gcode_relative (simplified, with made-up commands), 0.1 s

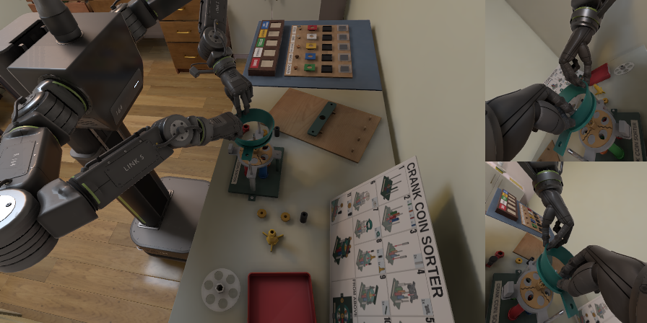R 469 -97 1040, 23 25 -94, 63 70 34, 0, tips 13 33 104, 19 43 105, 7 44 105, -8 34 49, -18 34 44. L 470 -8 1040, 23 -25 -94, -64 69 -34, 0, tips 13 -32 104, 22 -42 105, 4 -44 105, -8 -34 48, -18 -34 44. Base. Camera 629 -543 1556, -19 57 -80, 98 19 -10

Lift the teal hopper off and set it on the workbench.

T1 G91 G1 X-1.4 Y-9.6 Z5.8
T2 G91 G1 X-1.1 Y-9.6 Z5.9
